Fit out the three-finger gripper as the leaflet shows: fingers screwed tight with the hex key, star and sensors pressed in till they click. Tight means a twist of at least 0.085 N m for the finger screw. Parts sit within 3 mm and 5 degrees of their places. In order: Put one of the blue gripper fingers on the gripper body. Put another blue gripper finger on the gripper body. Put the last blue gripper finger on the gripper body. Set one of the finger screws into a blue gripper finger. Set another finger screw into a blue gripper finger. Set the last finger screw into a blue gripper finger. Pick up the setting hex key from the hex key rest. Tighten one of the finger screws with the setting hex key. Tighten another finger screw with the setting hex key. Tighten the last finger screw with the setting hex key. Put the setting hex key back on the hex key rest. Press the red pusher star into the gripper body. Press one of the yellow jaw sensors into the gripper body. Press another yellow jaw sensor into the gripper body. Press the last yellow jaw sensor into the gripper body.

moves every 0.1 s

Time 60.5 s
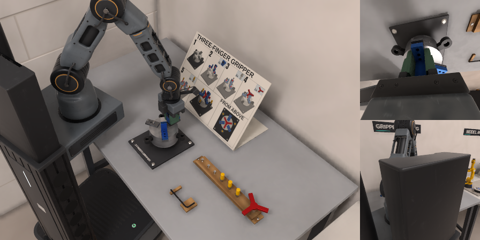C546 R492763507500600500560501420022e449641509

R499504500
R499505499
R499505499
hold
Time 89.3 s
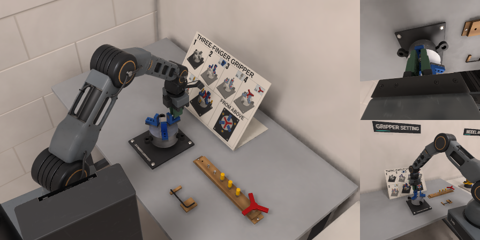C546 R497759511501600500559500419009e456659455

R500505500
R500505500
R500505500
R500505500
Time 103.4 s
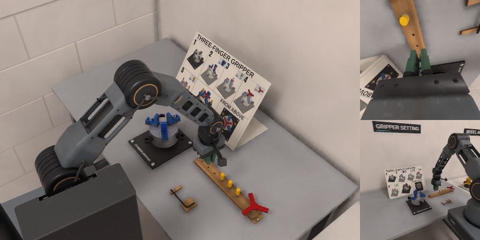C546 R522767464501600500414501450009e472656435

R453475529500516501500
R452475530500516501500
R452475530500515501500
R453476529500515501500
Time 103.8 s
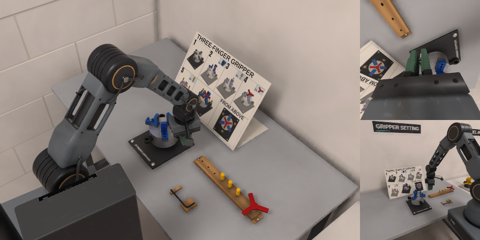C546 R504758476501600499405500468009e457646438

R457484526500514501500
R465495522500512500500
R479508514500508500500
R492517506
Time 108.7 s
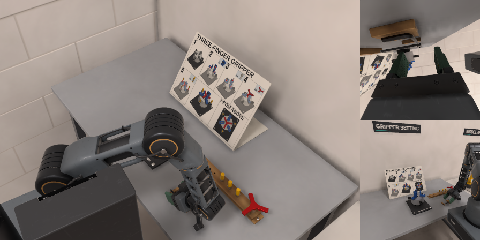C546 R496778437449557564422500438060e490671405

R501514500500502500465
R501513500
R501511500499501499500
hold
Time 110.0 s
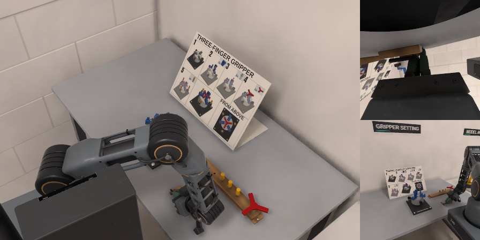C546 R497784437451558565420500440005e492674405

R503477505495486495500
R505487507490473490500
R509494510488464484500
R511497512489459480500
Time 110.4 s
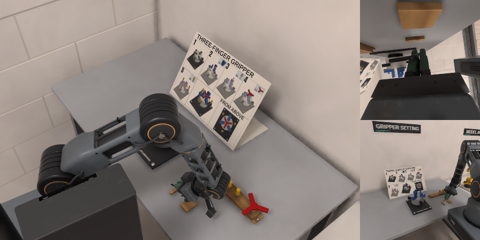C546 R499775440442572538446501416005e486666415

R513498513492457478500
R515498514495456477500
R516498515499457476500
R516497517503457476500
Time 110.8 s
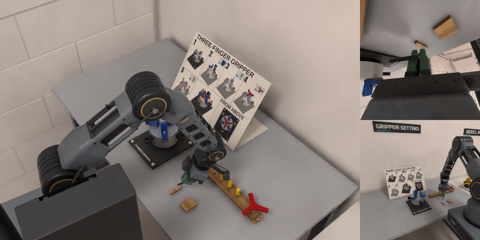C546 R505775446461592497509501400005e479660429

R516497518507457477500
R516497519510457478500
R515496520514458480500
R514495521516459483500
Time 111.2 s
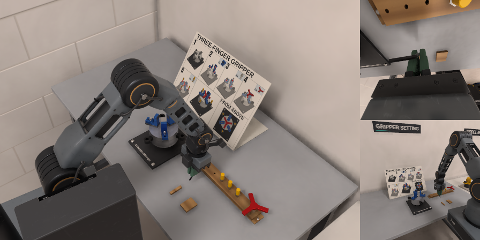C546 R512773454496600498568501426005e471654433

R512495518515464488500
R509497514513471492500
R508497513513474494500
R507497513513474496500
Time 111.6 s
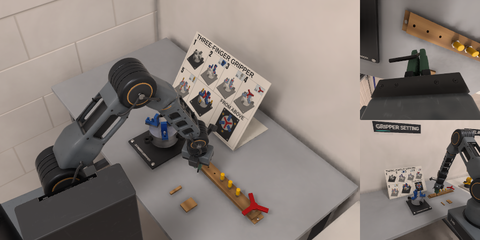C546 R517772462507598521594501466005e471653431

R506497514514473497500
R506497514515473498500
R505498515516470500500
R505498516518465503500
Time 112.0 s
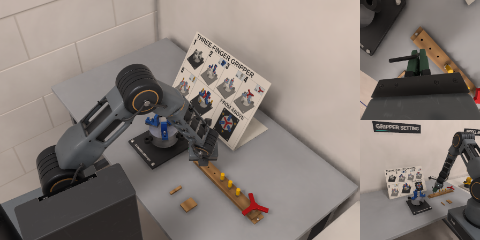C546 R519770468496590543600501507005e476656428

R504503514516470504500
R503511509510483503500
R501512505504493501500
R500507502
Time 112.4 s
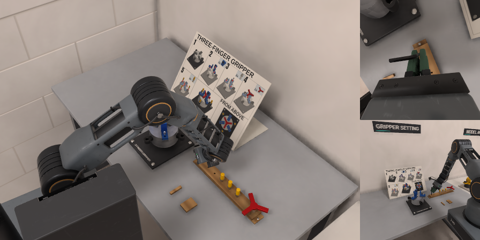C546 R520773472478582553593501536005e483666428

hold
R500500500500500500500
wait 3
R500501501
R501503501
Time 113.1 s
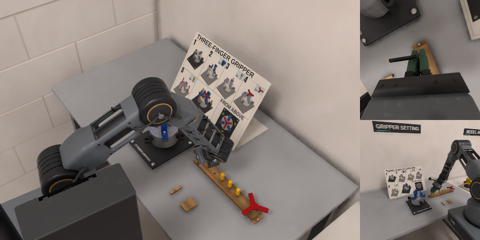C546 R521774473478582553593501537005e483666428

R501505501
R501505500
R500505500
R500500500
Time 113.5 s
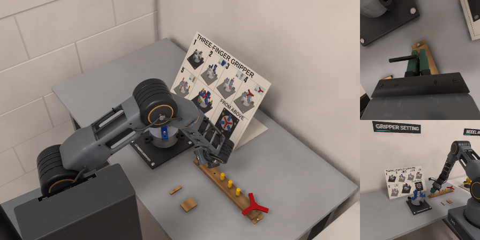C546 R521775473478581554593501537005e484667429

hold
hold
hold
hold
hold
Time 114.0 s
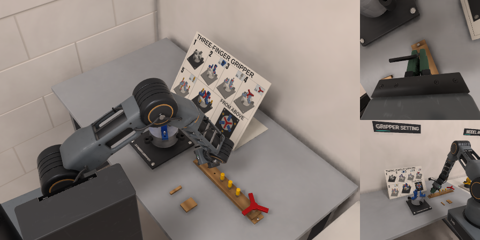C546 R521775473478582553593501537005e484667429

R500500501
hold
R499501502
hold
R500500501
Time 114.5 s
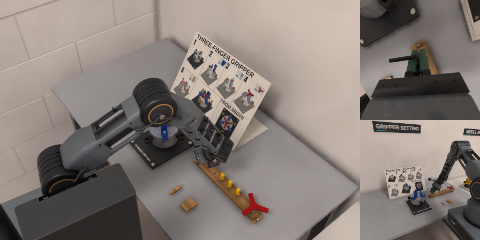C546 R521775473478582553593501537005e484667429

hold
R501500500
R501500499
R501500498
R501500498
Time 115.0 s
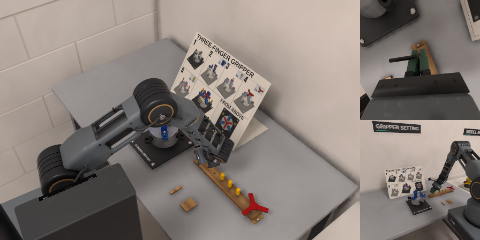C546 R521775473478582553593501537005e484667429

hold
R500500498
R500500499
R500500500
hold
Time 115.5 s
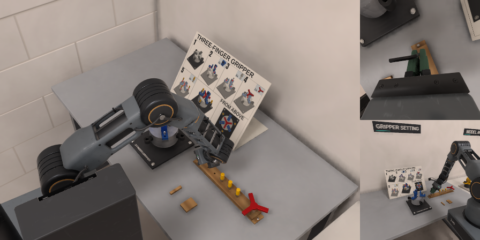C546 R521775473478582554593501537005e484667429

hold
hold
R500502500
R500504500
R500504500
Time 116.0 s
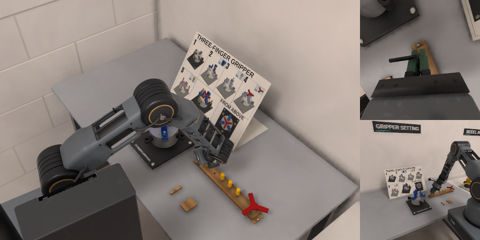C546 R521776473478582553593501537005e484668429

R500504500
R500504500
R500503500
hold
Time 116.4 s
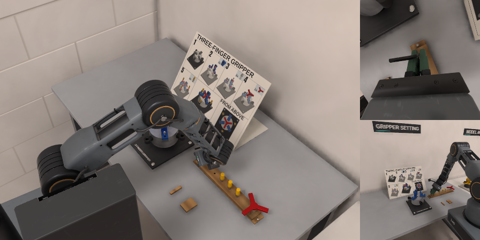C546 R521778473478582553593501537005e485669429

hold
R500500500500500500529
hold
hold
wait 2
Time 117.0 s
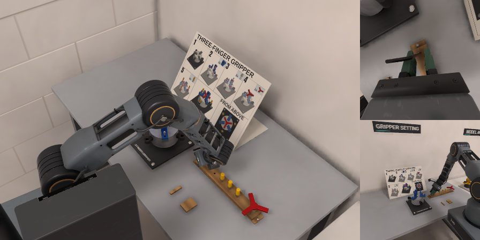C546 R521778473478582553593501537022e485669429

hold
hold
hold
R502498494
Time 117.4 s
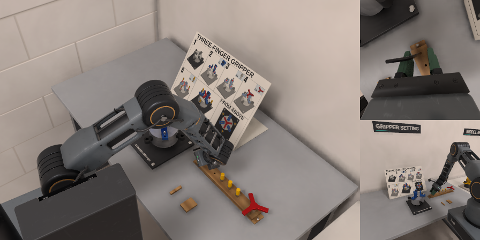C546 R521778473478582553593501537034e485669429

R506493485
R508485482496506498500
R507476486487517495500
R504473493481524495500
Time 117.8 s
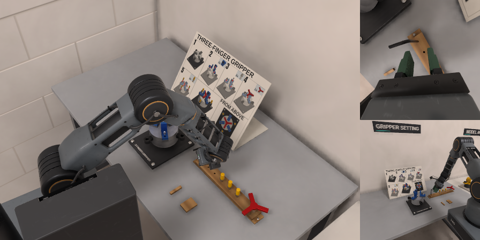C546 R524770466490589545598501521034e481662426

R501477499480524497500
R500480503481524498500
R499483506483528499500
R498488507487535501500
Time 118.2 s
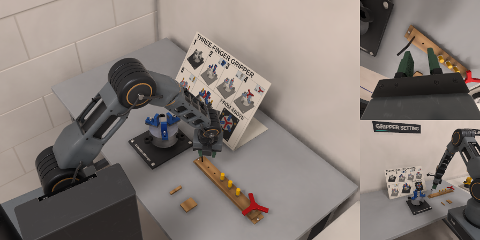C546 R524763467503597523599500487034e471652430

R497493508490541503500
R495496509492544505500
R493497510494543506500
R493499510495542506500
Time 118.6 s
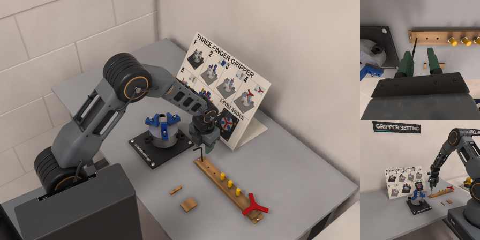C546 R521761471505600505567501426034e468652435

R494500509495537506500
R495500507497526505500
R497499504499516503500
hold
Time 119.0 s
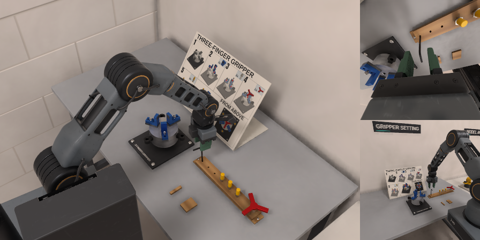C546 R520760474500600500538500407034e468654438

R500500500500502500500
hold
hold
R499507500500499499486
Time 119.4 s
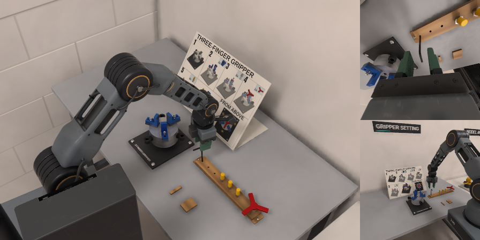C546 R520761474500600500537500407034e468654438

R499515500500499498500
R499519500500500497500
R499520500500500497500
R499518500500499497500
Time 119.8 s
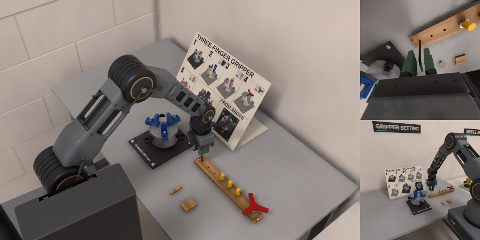C546 R519769474504600500538498407020e470657440

R499515500500499497500
R499508500
R500502500
hold
R500500500500500500480
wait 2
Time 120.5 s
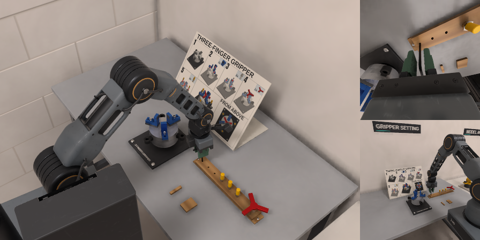C546 R519772474506600500538497408020e471659441

hold
hold
hold
hold
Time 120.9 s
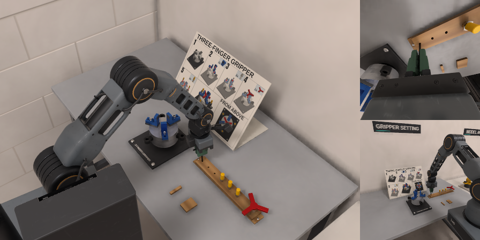C546 R519772474506600500538497408005e471659441

hold
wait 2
R499488500
R498476501500498500500
R495472505500488500500
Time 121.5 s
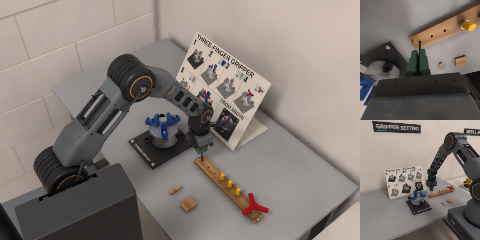C546 R519769474506600500539497408005e468656440

R493476510500477500500
R490482515499465501500
R488486517499456501500
R487487519499453501500
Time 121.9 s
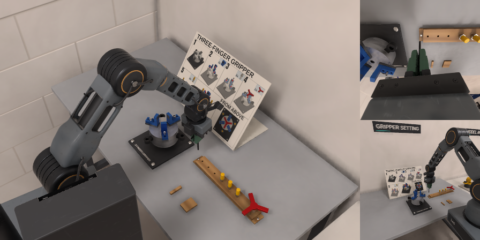C546 R515758480505600502579497438005e463651440

R487488519499452500500
R487488520500451500500
R487488519500452501500
R488487519499452500500
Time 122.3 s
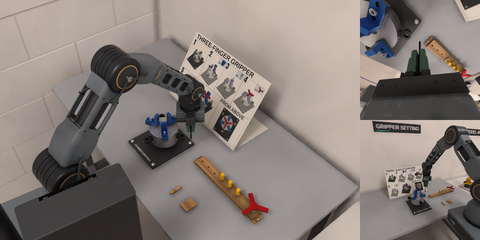C546 R509753488502600504600498506005e460650442

R487488519499452500500
R487488519499452500500
R487488519499452500500
R488488519499452499500
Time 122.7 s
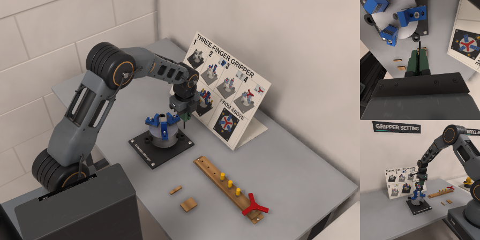C546 R504748495499600503577499564005e457649444

R487488518499451499500
R487488518499452499500
R488488519499452499500
R489490517500454499500
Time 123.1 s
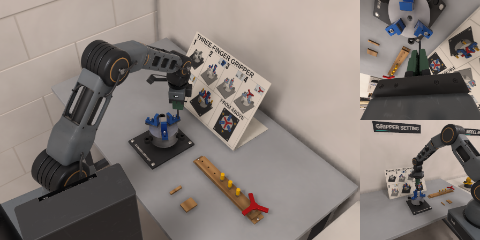C546 R499743504499600501514499599005e453650447

R490494514500459499500
R493503510500473500500
R496511506500487500500
R499510503
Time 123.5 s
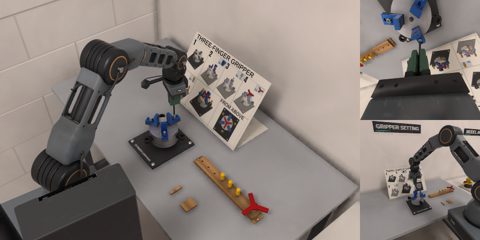C546 R495742509499600500464500593005e452651450

R499504501500499500500
R500500500
hold
hold
hold
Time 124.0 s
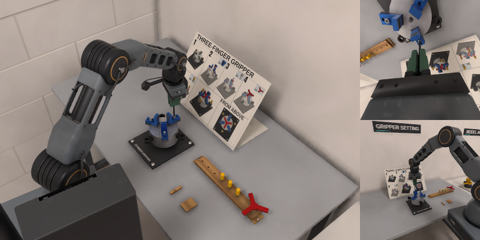C546 R495744510499600500462500593005e453652450

R500501499
R500503499
R500504499
R500505499
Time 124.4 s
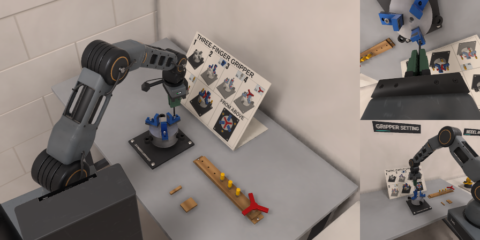C546 R495745509500600500462500593005e453652450

R499505499
hold
hold
R499503500499525501500
R499503500499549501500
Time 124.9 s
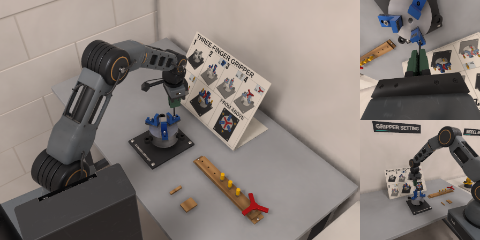C546 R495746509500600500476500597005e453652451

R499503500500558501500
R499503500500560501500
R499503500500560501500
R499503500500559501500
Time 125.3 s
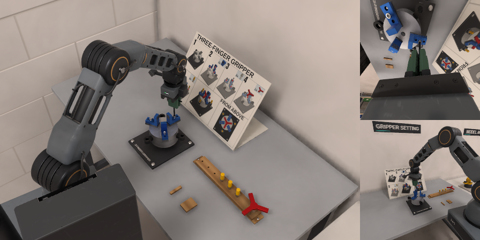C546 R495746509500600500559500581005e453652451

R499503500500560501500
R499503501500560501500
R500503501500560501500
R500503501500560501500
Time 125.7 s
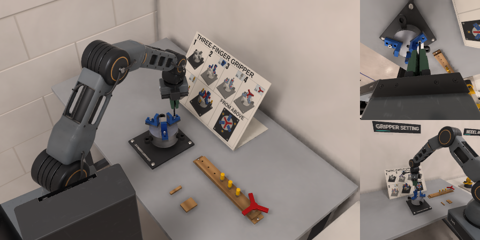C546 R495746509500600500599500516005e453652451

R500503501500560501500
R500503501500559500500
R500503501500559500500
R500503500500560500500
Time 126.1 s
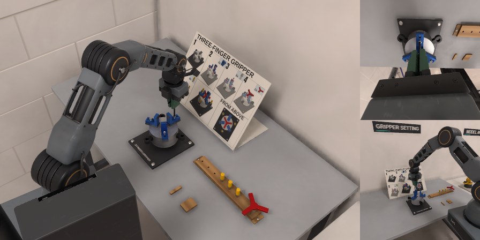C546 R495746509499600499567500426005e453652451

R501503500501560500500
R501503500500559500500
R501502500500560500500
R501502500500560500500
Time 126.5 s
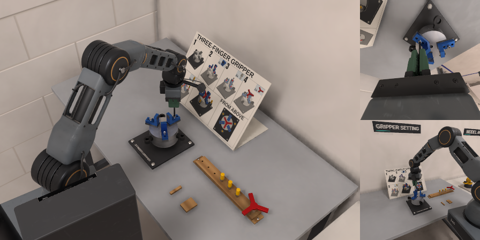C546 R495746509499600500485500401005e453652451

R501502500500559500500
R501502500499560500500
R501502500499560500500
R500502499499560500500
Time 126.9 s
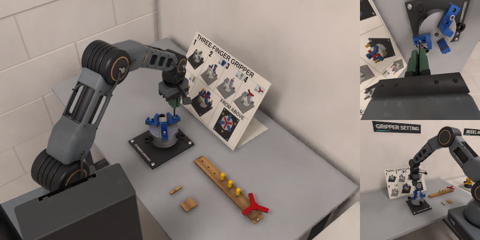C546 R495746509499600500414499449005e453652451

R500502499500560500500
R500502499499555500500
R500500499499535500500
R500498499499509500500
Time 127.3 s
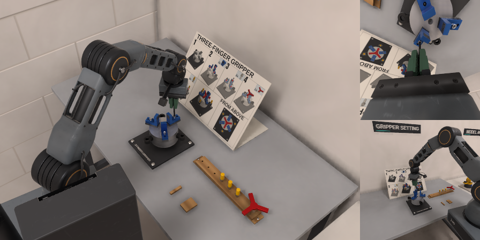C546 R495746509500600500402500520005e453652451

R500498499499478500500
R500498499499453500500
R500499499500443500500
R501499499500441500500
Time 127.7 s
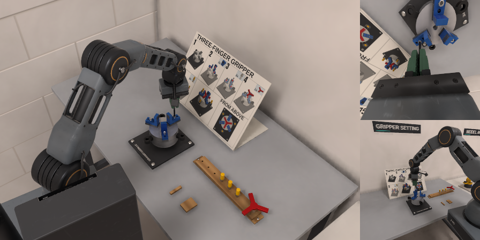C546 R495745509499600501406499466005e453652450

R501499499499441499500
R501499499499441499500
R501499499500441499500
R501499499500441499500
